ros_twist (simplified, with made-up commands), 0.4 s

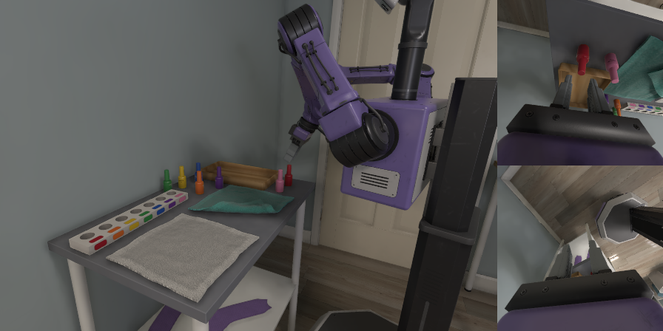R 371 -270 193, 1 0 -100, -98 18 -1, 34. L 398 -9 113, 41 11 -91, -25 97 0, 31. Base. Camera -145 863 390, 62 -73 -29, -76 -65 2

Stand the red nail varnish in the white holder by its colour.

right_twist: {linear: {x: 0.000, y: 0.000, z: 0.000}, angular: {x: 0.00, y: 0.00, z: 0.00}}
right_gripper: {position: 0.034}
left_twist: {linear: {x: -0.002, y: 0.000, z: -0.049}, angular: {x: 0.00, y: 0.00, z: 0.00}}
left_gripper: {position: 0.031}
cmd_vel: {linear: {x: 0.000, y: 0.000}, angular: {z: 0.000}}
